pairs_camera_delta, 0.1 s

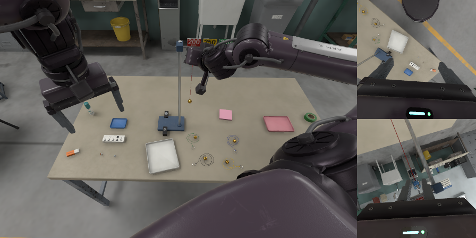R 54 -220 606, -25 -38 89, -95 -9 -31, 25. L -199 -7 412, 0 62 79, -84 43 -34, 110. Camera 818, 0 -61 -79

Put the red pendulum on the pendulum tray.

R: position x=+0 y=+0 z=+0 rotation rx=+0.1 ry=+0.0 rz=+0.0 grip=-25 | L: position x=+0 y=+0 z=+0 rotation rx=+0.1 ry=+0.0 rz=+0.0
